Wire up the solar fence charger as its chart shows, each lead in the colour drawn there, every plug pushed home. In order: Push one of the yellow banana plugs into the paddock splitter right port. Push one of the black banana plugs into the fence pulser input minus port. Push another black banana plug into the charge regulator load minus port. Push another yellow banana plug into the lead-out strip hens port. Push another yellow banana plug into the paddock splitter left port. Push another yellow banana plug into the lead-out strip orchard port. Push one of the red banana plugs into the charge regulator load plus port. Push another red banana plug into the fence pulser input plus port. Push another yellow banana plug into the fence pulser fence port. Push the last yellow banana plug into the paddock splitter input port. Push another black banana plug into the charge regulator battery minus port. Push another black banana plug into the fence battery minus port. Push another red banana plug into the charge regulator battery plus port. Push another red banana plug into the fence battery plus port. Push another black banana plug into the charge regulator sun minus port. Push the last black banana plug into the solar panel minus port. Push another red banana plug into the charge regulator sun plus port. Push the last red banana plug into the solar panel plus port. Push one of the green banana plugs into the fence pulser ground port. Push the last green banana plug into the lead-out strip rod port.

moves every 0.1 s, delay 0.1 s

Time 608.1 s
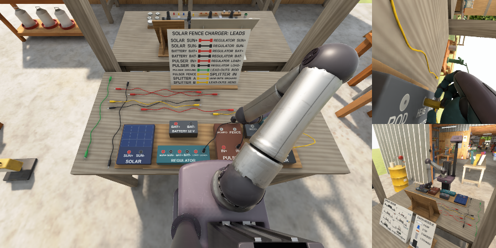C562 R611681348568561460550500586014t517527607i517567608m506543574r490539569l479539559e580562324 E500562

hold
R500498499r500500499
R495494502
R491486504m500501501r500500499
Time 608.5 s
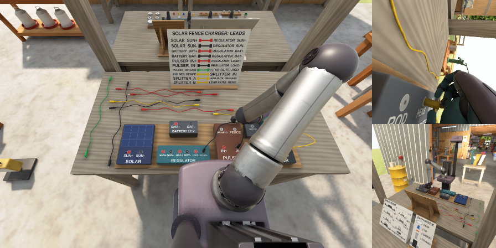C562 R611680348568561460550500586014t517527607i517567608m506543576r490539569l479540559e580562324 E500562

R488475506m500501500r500500498e490480489
R488462505501499501500m500500499e487468478
R491445503502498504500m500500499e482451458
R489435503504495507500r500501499e474440441
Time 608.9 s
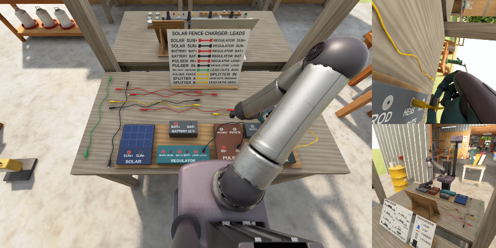C562 R607669350568563461549500587014t517527607i517567608m506544575r490539567l479540559e575552317 E500562

R474438509506492511500
R455451517507489515500
R439468525508486520500
R432482529509484524500
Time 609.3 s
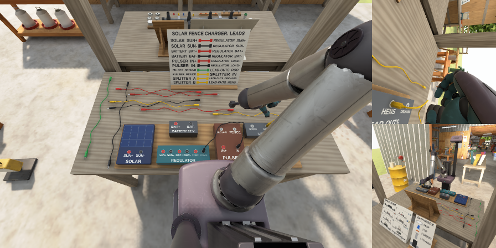C562 R594652356560575474539500592014t517527607i517567608m506544575r490540566l479540559e564535299 E500562

R430493529509482528500
R430501530508480531500e498493482
R433513529507480532500e514504498
R438526528505481531500e534517515
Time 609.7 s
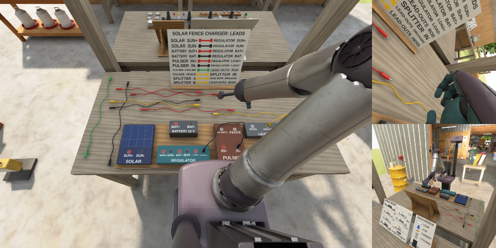C562 R570652367536593493518500598014t517527607i517567608m506544575r490540566l479540559e561532292 E500562

R449545523503483528500e558537532
R462559517501486524500e577557539
R478565510501489519500
R490562505501492514500
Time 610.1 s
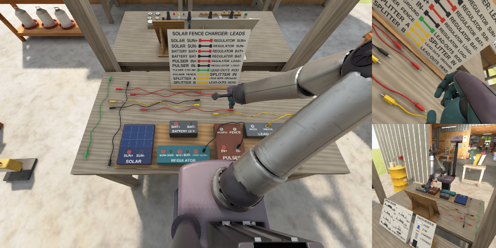C562 R554670374509600499500501600014t517527607i517567608m506544575r490540566l479540559e582547303 E500562

R497548501501495509500
R499533499501497506500
R500518499
hold
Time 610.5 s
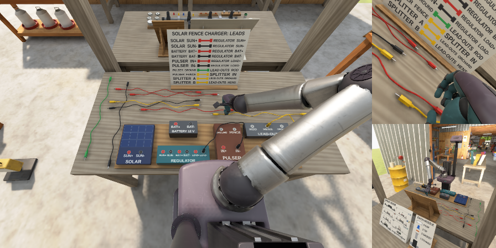C562 R553683375500600500495500600014t517527607i517567608m506544575r490540566l479540559e596563307 E500562

hold
hold
hold
R496503499
R490507499500501500500
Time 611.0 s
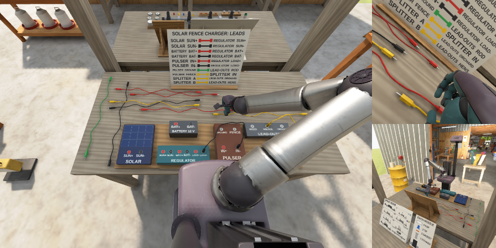C562 R553684375500600500495500600014t517527607i517567608m506544575r490540566l479540559e597564308 E500562

R482516499499503500500e504522517
R478523499499505500500e504532524
R480530499500505500500
R486532499500504500500
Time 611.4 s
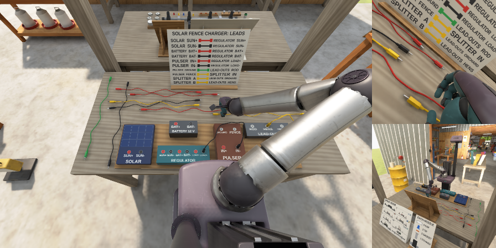C562 R548689375500600499498501600014t517527607i517567608m506544575r490540566l479540559e599573314 E500562

R493527499
R497518499
R499509499
hold
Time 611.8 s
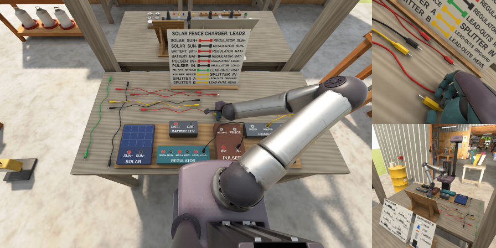C562 R545698375500600500501500600014t517527607i517567607m506544575r490540566l479540559e600581318 E500562

Ri500500501
hold
Rt500501500
hold
Rt500505500i500496501
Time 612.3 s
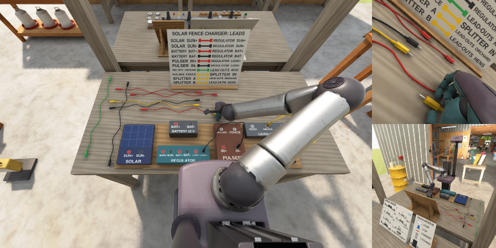C562 R545698375500600500501500600013t517527606i517566607m506544575r490540566l479540559e600582318 E500562

hold
Ri500496501
Rt500502500i500495500
hold
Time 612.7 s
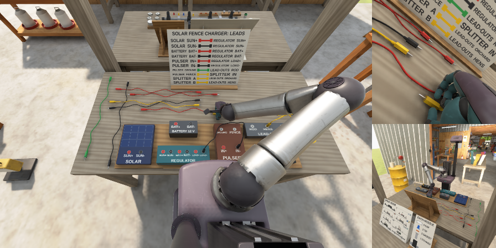C562 R545698375500600500501500600007t517532607i518564608m506544574r490540566l479540559e600581318 E500562

Rt500498500i500495500
Rt500496500i500495500
hold
Ri500495500
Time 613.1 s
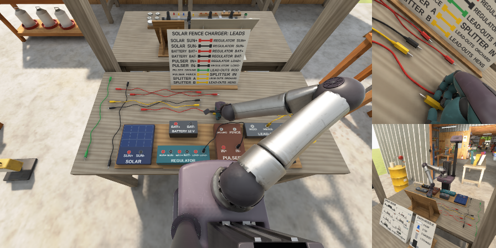C562 R545698375500600500501500600008t517529606i518560608m506544574r490540566l479540559e600581318 E500562

hold
Ri500495500
Ri501495500
Rt500501500i500499500
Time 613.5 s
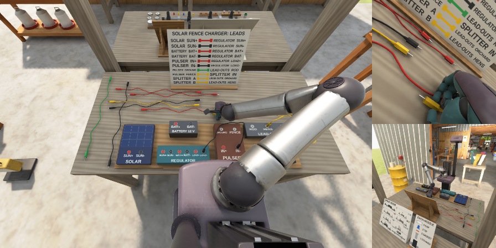C562 R545698375500600500501500600007t517528607i519557608m506544574r490540566l479540559e600581318 E500562

Rt502511496i502492495m500500498r500500498l500500499
Rt503521490i504484489m500500497r500500497l500500497
Rt504525485i505479484m500500497r500500497
R499498498t503524486i505479486m500500497r500500497l500500498
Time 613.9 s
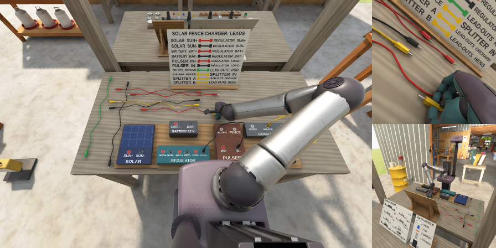C562 R545698375500600500501500600001t518534605i519556606m506544572r490540564l479540557e600581318 E500562

R500492498i505478485m500500497r500500497l501501498
R500483499t503523486i505477484m500500497r500500497l501501498
R500473499t503524485i506476482m500500497r500500497l500501498e493473490
R500470499
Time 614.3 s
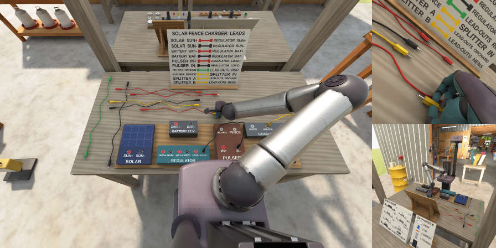C562 R545694375500600499501501600000t518535606i519556609m506544568r490540560l479541554e599576317 E500562

R500473499t503524483i506476480m500500497r500501497l500500498
R500480499
Rm500500497l500501498
Rm500501498r499501499
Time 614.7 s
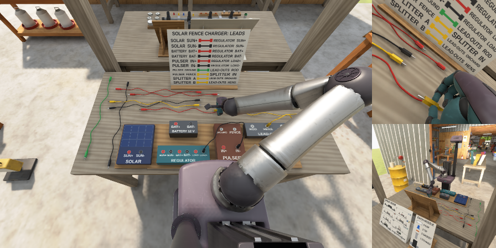C562 R545686375500600500501500600000t518535606i518556609m506544565r490541558l479541552e596568314 E500562

hold
hold
R503492496500501499500m500501499r500501499l500500499
R507483492500502497500
R514467484500505495500e485461476
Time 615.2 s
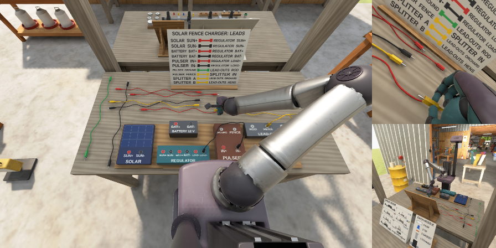C562 R546685374500600499501501600000t518535606i518556609m506545563r490542556l478542551e595565312 E500562

R521455477500507492500
R527446471500510489500
R531444466499513486500
R535447462497516483500e433436449
